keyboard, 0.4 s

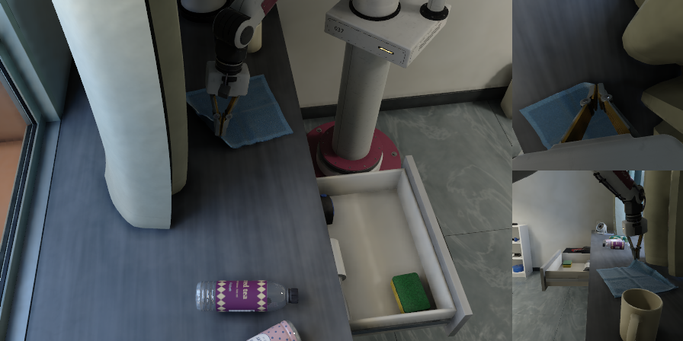R -124 965 857, -19 96 -21, -97 -21 -12, 2. Camera 1179, -3 80 60, 100 3 0

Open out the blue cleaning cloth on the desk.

> a15 f27 s9 k1 q1 j1 z18
